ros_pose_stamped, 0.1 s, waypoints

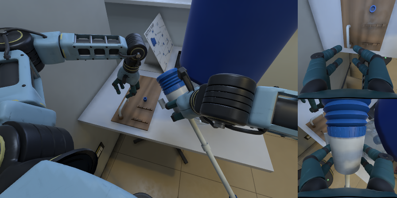R 408 116 979, 48 40 -78, 83 -49 26, 63, tips 19 -41 131, 19 39 131, -19 38 131, -19 -40 131. L 408 379 886, -12 27 -96, 25 -92 -29, 24, tips 19 20 131, 19 -20 131, -19 -20 131, -19 20 131. Base. Head 35 48. Camera 118 47 1311, 55 38 -74, 57 -82 0
right_pose: {position: {x: 0.4081, y: 0.1161, z: 0.9794}, orientation: {x: -0.800, y: -0.501, z: -0.327, w: 0.045}}
right_gripper: {position: 0.0633}
right_thumb: {thumb_x: 0.0192, thumb_y: -0.0406, thumb_z: 0.1309}
right_index: {index_x: 0.0186, index_y: 0.0389, index_z: 0.1306}
right_middle: {middle_x: -0.0186, middle_y: 0.0378, middle_z: 0.1306}
right_ring: {ring_x: -0.0186, ring_y: -0.0397, ring_z: 0.1309}
left_pose: {position: {x: 0.4082, y: 0.3795, z: 0.8858}, orientation: {x: -0.980, y: -0.135, z: 0.040, w: 0.141}}
left_gripper: {position: 0.0243}
left_thumb: {thumb_x: 0.0186, thumb_y: 0.0204, thumb_z: 0.1307}
left_index: {index_x: 0.0186, index_y: -0.0201, index_z: 0.1310}
left_middle: {middle_x: -0.0186, middle_y: -0.0200, middle_z: 0.1310}
left_ring: {ring_x: -0.0186, ring_y: 0.0205, ring_z: 0.1312}
base: {forward: 0.0000, left: 0.0000, turn_left: 0.000}
head: {pan: 0.611, tilt: 0.837}

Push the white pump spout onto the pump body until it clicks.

right_pose: {position: {x: 0.4083, y: 0.1163, z: 0.9803}, orientation: {x: -0.801, y: -0.499, z: -0.328, w: 0.047}}
right_gripper: {position: 0.0483}
right_thumb: {thumb_x: 0.0189, thumb_y: -0.0052, thumb_z: 0.1227}
right_index: {index_x: 0.0176, index_y: -0.0130, index_z: 0.1077}
right_middle: {middle_x: -0.0196, middle_y: -0.0138, middle_z: 0.1062}
right_ring: {ring_x: -0.0196, ring_y: 0.0135, ring_z: 0.1079}
left_pose: {position: {x: 0.4028, y: 0.3753, z: 0.8720}, orientation: {x: -0.976, y: -0.154, z: 0.035, w: 0.152}}
left_gripper: {position: 0.0247}
left_thumb: {thumb_x: 0.0186, thumb_y: 0.0206, thumb_z: 0.1307}
left_index: {index_x: 0.0186, index_y: -0.0205, index_z: 0.1311}
left_middle: {middle_x: -0.0186, middle_y: -0.0204, middle_z: 0.1311}
left_ring: {ring_x: -0.0186, ring_y: 0.0208, ring_z: 0.1313}
base: {forward: -0.0003, left: 0.0004, turn_left: 0.000}
head: {pan: 0.600, tilt: 0.839}
